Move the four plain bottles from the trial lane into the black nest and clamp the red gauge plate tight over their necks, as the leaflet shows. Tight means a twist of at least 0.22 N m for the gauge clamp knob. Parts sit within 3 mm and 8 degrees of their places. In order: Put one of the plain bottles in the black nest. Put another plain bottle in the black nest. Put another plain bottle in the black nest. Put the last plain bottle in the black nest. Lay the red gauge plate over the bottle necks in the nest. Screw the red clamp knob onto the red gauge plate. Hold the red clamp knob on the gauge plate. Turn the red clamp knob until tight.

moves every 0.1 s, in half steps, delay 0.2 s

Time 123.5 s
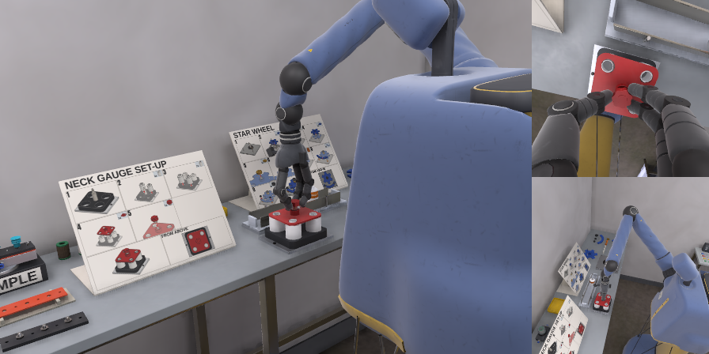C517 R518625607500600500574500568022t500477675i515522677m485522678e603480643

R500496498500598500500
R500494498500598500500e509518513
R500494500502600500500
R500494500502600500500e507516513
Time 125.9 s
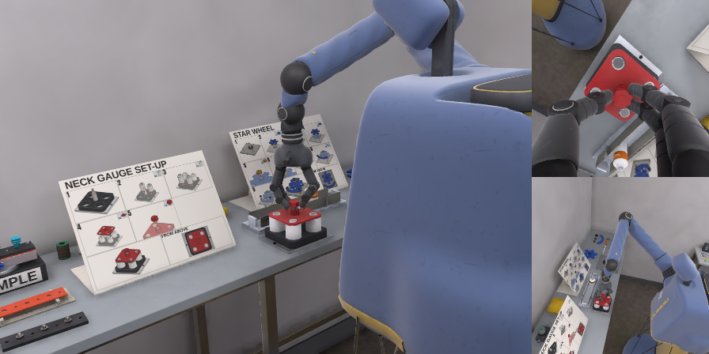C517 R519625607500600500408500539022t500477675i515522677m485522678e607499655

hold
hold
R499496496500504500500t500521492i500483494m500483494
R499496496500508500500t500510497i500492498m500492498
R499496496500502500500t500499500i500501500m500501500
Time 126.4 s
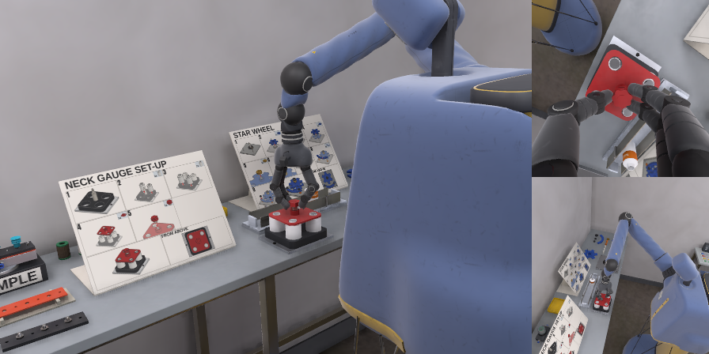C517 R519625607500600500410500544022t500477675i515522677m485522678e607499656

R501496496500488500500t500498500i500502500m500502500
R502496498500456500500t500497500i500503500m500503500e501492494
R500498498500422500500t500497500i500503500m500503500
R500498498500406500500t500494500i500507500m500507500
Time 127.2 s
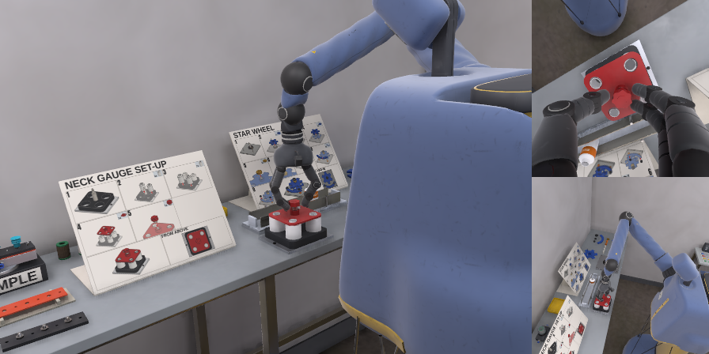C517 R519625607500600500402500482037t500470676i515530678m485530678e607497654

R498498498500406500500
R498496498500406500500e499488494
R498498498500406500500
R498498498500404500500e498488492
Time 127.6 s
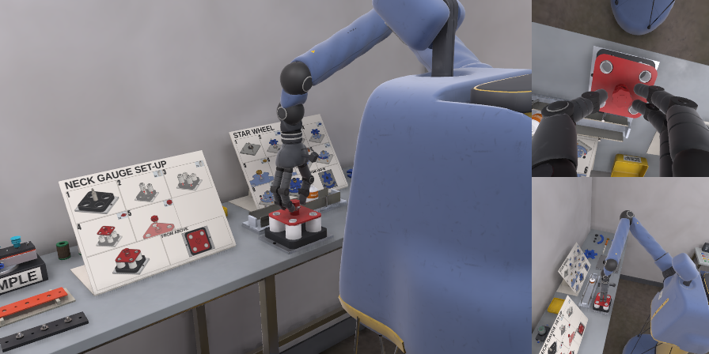C517 R518625608500600500437500422042t500467677i515532678m485532678e607494653

R497498496500404500500
R497496496500406500500e498488492
R497498496500406500500
R497498496500406502500e501488494
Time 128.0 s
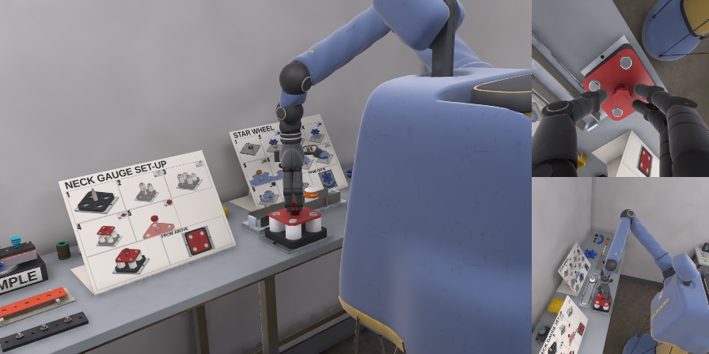C517 R518625608500600500503500400042t500467677i515532678m485532678e606491651

R497498496500406502500
R499496496500406500500
R499498494500404500500e496488491
R499498494500402500500
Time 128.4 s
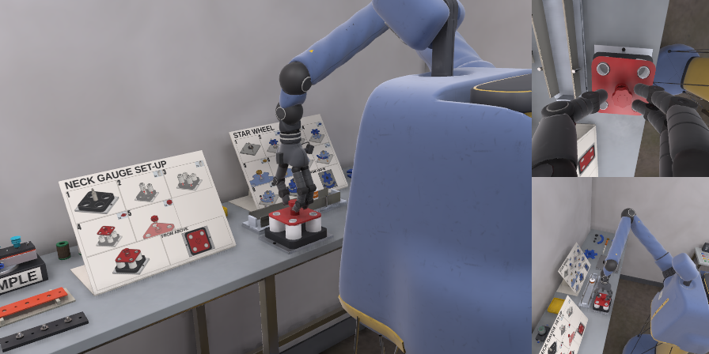C517 R518625608500600500567500426042t500467677i515532678m485532678e605488649

R499496494500400500500e498486490
R499496496500402500500
R499498496500402500500e498488492
R501498496500402500500
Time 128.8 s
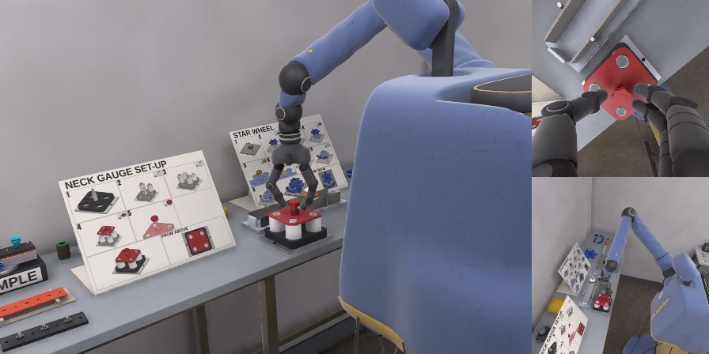C517 R517625607500600500600500490042t500467677i515532678m485532678e604485646

R501496494500402500500e500486492
R501498494500404500500
R501498496500406500500e500488492
R502498498498406500500
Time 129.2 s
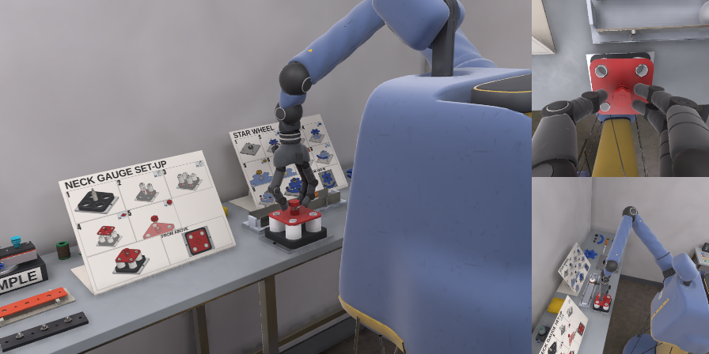C517 R518625607500600500580500560042t500467677i515532678m485532678e603481644

R502496498498406500500e502486491
R504496497500406500500
R501496496500406500500
R501498496500406500500e500490492
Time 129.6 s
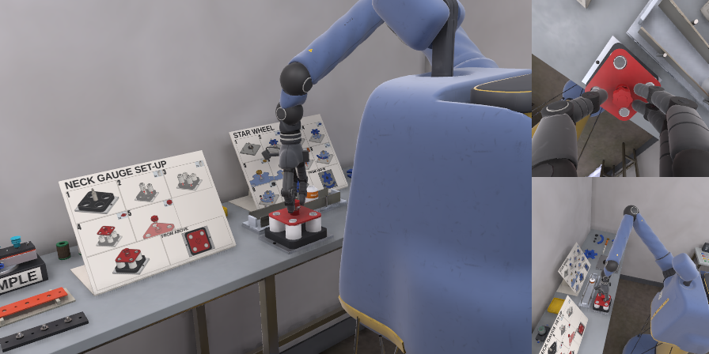C517 R518625607500600500522500598042t500467677i515532678m485532678e602478642

R502498500500406500500
R502498500500420500500e500490492
R502498498500456500500
hold
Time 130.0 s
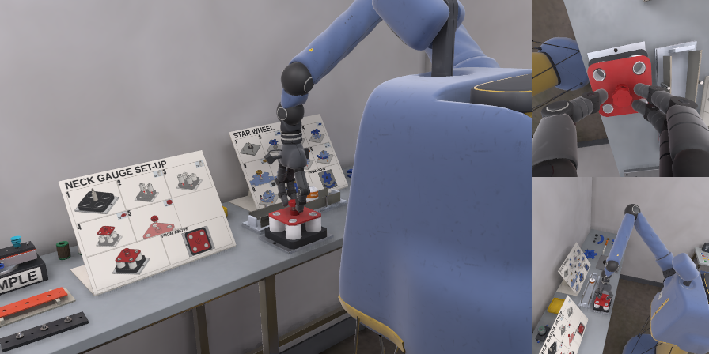C517 R518625607500600500453500588042t500467677i515532678m485532678e602475639

hold
Rt500503500i500497500m500497500
Rt500511500i500489500m500489500
Rt500512500i500488500m500488500
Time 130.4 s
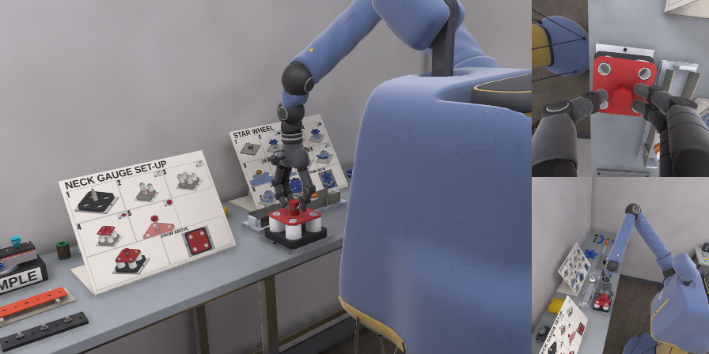C517 R519625607500600500437500578042t500467677i515532678m485532678e602474638

Rt500506498i500496499m500496499
Rt500513495i500490496m500490496
R499498496t500521490i500484493m500483493
R499496496500502500500t500524490i500481493m500481493
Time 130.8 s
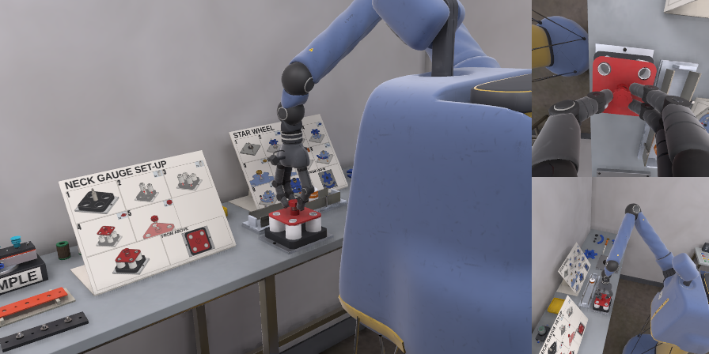C517 R519625607500600500437500578026t500476677i515524678m485524678e602474638

R497496496500532500500t500523490i500481493m500481493
R497496496500570500500e504514511
R497494496500592500500
R495496497500598500500
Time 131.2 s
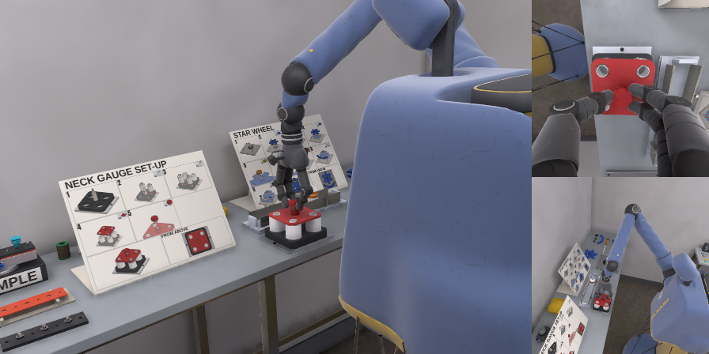C517 R519625607500600500451500587022t500478675i515523677m485522677e602475639

R495496497502598500500e501516514
R495494497502598500500
R495496497502598500500e503516514
R498496498500598500500
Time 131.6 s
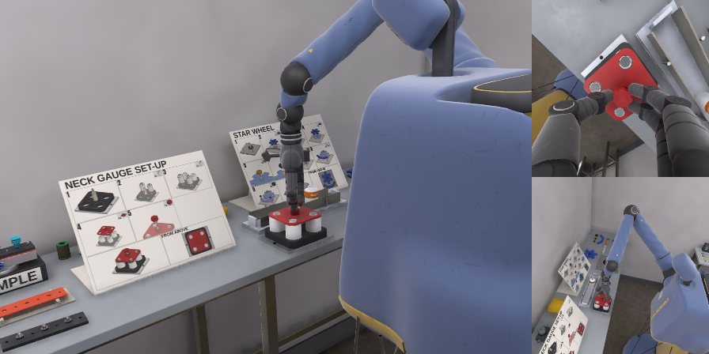C517 R518625606500600500521500598022t500478675i515522677m485522677e602478641

R498494498500598500500e509516513
R498494500502598500500
R498494500502598500500e505516513
R498496500502596500500
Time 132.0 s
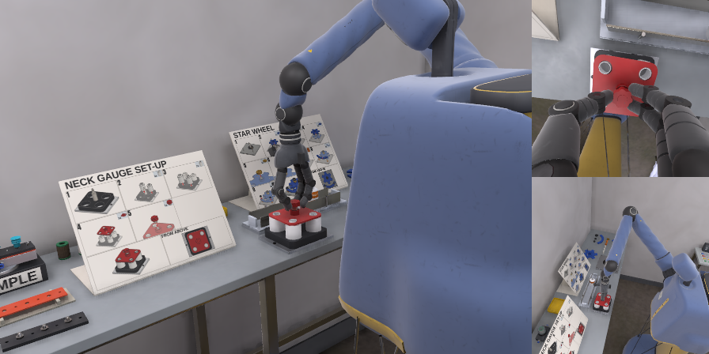C517 R518625607500600500581500559022t500478675i515522677m485522677e603482644

R500494500502598500500e509516514
R500494500502596500500e511512512
R500496500500596500500
R502494500500598500500e509516513
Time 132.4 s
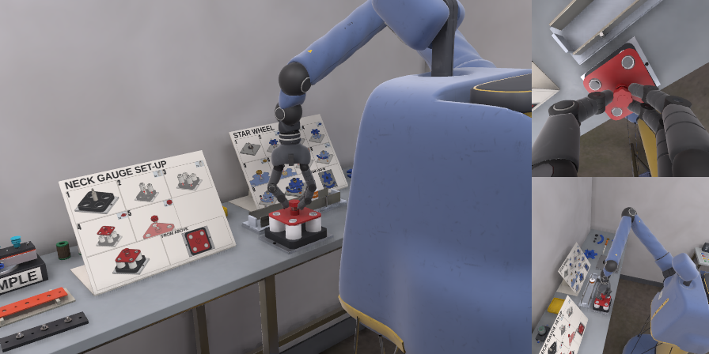C517 R517625607500600500599500490022t500478675i515522677m485522677e603485647

R502494500502598500500
R502494498502596500500e506514509
R504494497500598500500
R504494497500598500500e508516511
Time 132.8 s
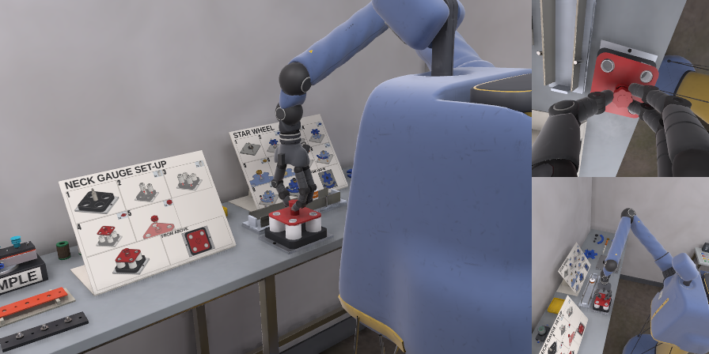C517 R517625608500600500567500426022t500478675i515523677m485522677e605488649

R504494497500598498500
R503494495500598498500e504514509
R503494495502598500500
R503494495502596500500e506514509
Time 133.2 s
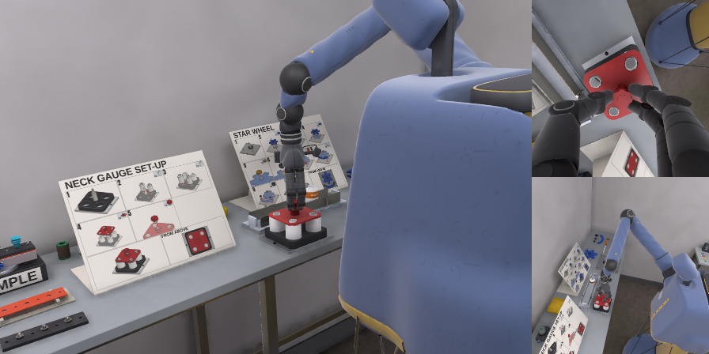C517 R518625608500600500501500400022t500478675i515522677m485522677e606491651

R503494493500596500500
R503494493500572500500
R501494496500534500500
hold
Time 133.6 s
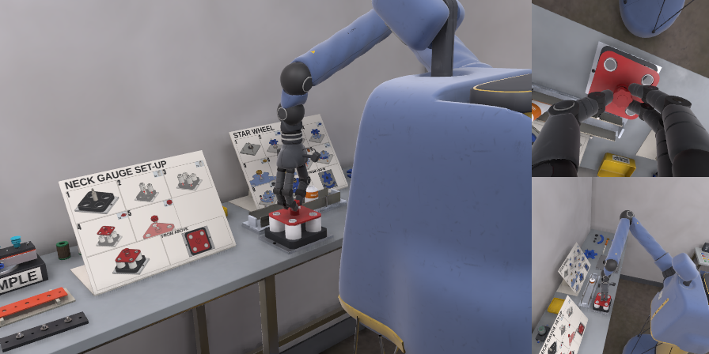C517 R519625608500600500436500423022t500478676i515522677m485522677e607494653

hold
R501494494500516500500e502498500
R501494494500532500500
R501494494500524500500
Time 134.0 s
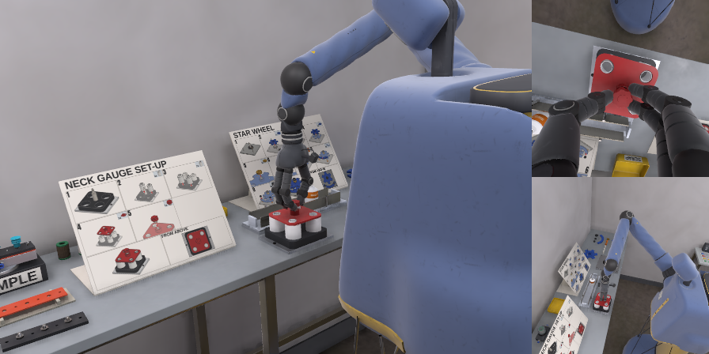C517 R519625608500600500429500430022t500478676i515522677m485522677e607495654

hold
R499494496
hold
Rt500518493i500486495m500486495
Rt500506498i500495499m500495499
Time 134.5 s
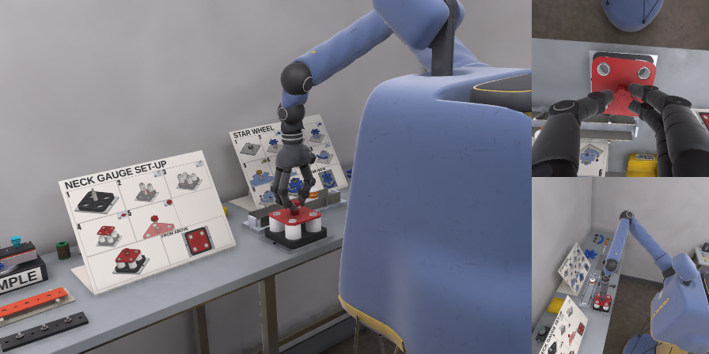C517 R519625608500600500420500440022t500478676i515522677m485522677e607495654

R499492496t500499500i500501500m500501500
Rt500498500i500502500m500502500
R499488496t500497500i500503500m500503500
R500464498t500497500i500504500m500504500
R498440502t500486500i500513500m500513500
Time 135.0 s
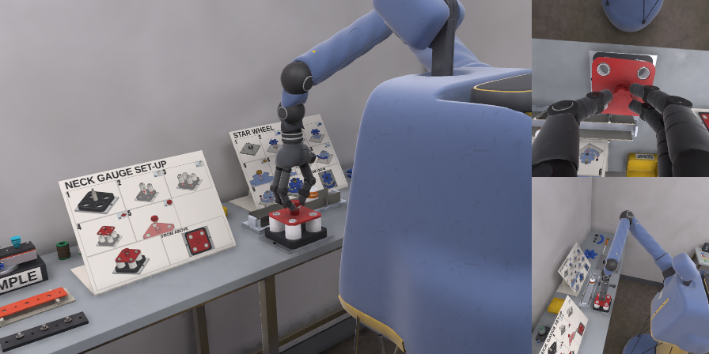C517 R519625608500600500420500440027t500475676i515525678m485525678e607495654

R499430506508500509500t500479500i500520500m500519500e544464485
R500434512514500520500t500482500i500517500e562466485
R500438518517500525500e571474490
R498440523520500529500
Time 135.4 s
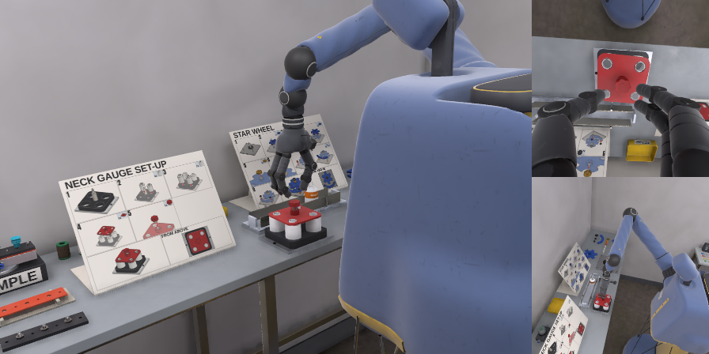C517 R519613609495600504420498440057t500459676i515539678m485539678e613489651

R497444523520500529500
R497446523520500527500
R497456517517500521500
R498468511511500516500
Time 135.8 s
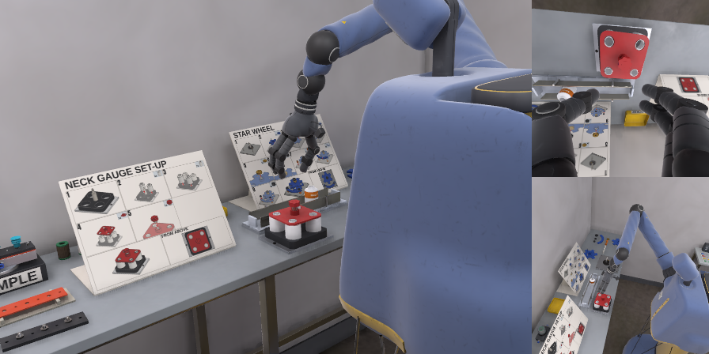C517 R518600615474595517421490439069t500453676i515545678m485545678e628484649

R497484505506500509500e524500499
R498494500e510500500
R499498496e504504501
hold
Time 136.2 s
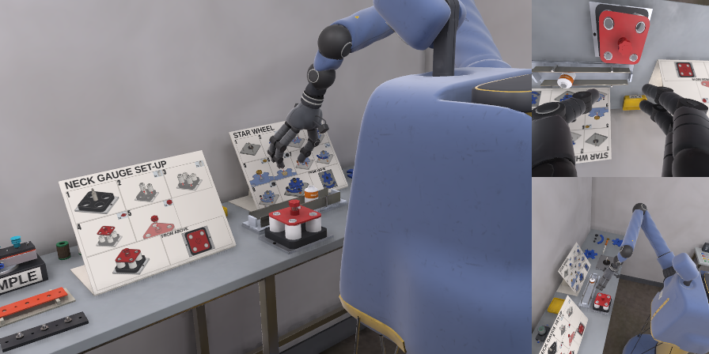C517 R517595618465591524423486438069t500453676i515545678m485545678e635483648

hold
hold
hold
hold
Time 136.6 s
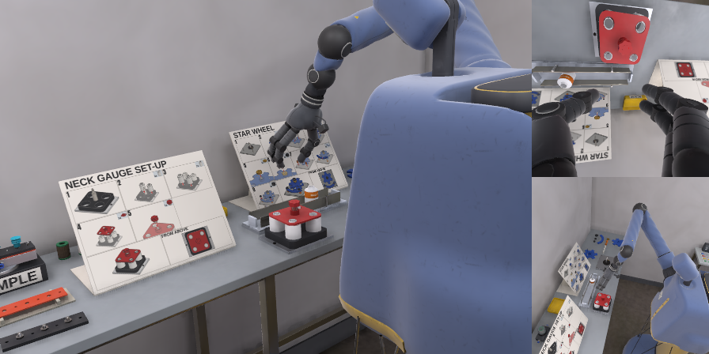C517 R517595618465591524423486438069t500453676i515545678m485545678e635483648

hold
hold
hold
hold
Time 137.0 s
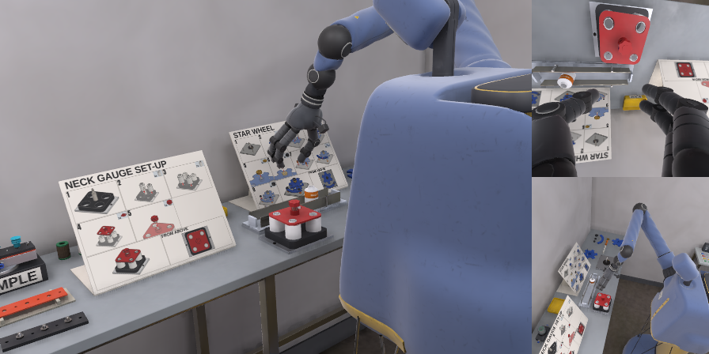C517 R517595618465591524423486438069t500453676i515545678m485545678e635483648

hold
hold
hold
hold
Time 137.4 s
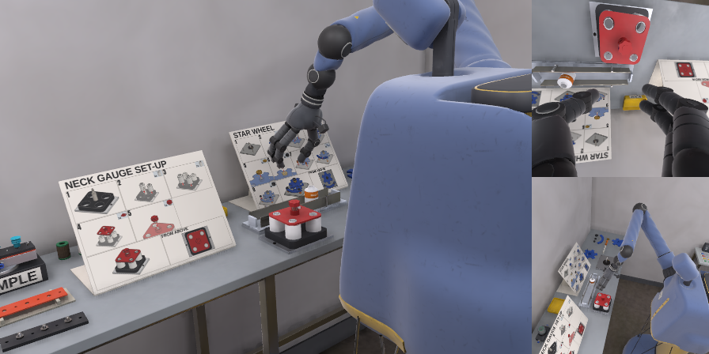C517 R517595618465591524423486438069t500453676i515545678m485545678e635483648

done
